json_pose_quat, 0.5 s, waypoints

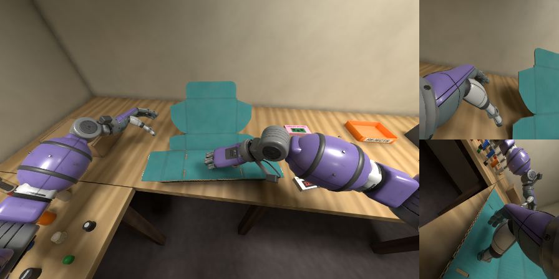R 449 -47 35, 36 4 -93, -3 100 3, 73, tips 14 3 124, 21 91 126, 4 92 125, -12 93 121. L 623 235 95, 22 -75 -62, -97 -13 -19, 88, tips 15 5 124, 21 -98 126, 4 -99 125, -12 -98 121. Base. Head 0 46. Camera 164 0 474, 69 0 -72, 0 -100 0
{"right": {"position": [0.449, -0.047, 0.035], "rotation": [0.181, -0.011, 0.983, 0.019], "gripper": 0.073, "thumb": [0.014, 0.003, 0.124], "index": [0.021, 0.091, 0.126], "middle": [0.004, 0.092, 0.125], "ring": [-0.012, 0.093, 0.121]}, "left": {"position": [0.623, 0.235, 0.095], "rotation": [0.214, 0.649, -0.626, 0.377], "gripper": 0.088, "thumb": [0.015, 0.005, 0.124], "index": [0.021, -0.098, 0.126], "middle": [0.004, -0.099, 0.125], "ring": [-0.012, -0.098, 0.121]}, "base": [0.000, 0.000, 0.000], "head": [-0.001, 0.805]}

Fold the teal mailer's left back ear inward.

{"right": {"position": [0.484, -0.052, 0.050], "rotation": [0.020, -0.003, 1.000, 0.019], "gripper": 0.075, "thumb": [0.015, 0.002, 0.124], "index": [0.021, 0.092, 0.126], "middle": [0.004, 0.090, 0.125]}, "left": {"position": [0.609, 0.235, 0.077], "rotation": [0.159, 0.564, -0.752, 0.303], "gripper": 0.080, "thumb": [0.015, 0.001, 0.124], "index": [0.021, -0.092, 0.126], "middle": [0.004, -0.093, 0.125], "ring": [-0.012, -0.093, 0.121]}, "head": [0.000, 0.804]}
